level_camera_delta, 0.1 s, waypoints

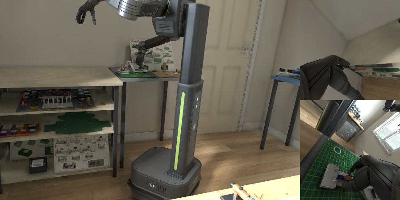R -60 350 2086, -9 100 -1, -10 -2 -99, 12, tips 13 22 104, 13 56 105, 5 37 62, -8 34 55, -18 33 50. L -344 9 1434, 0 100 0, 87 0 -50, 81, tips 13 10 103, 18 -89 104, 3 -90 105, -11 -90 102, -24 -88 86. Base. Camera 1205, 2 29 96, 100 -6 0

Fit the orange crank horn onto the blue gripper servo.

R500500500500500500492t500505500i500495500m500500500r500500500l500500500 L500500499500500500500 B500500500
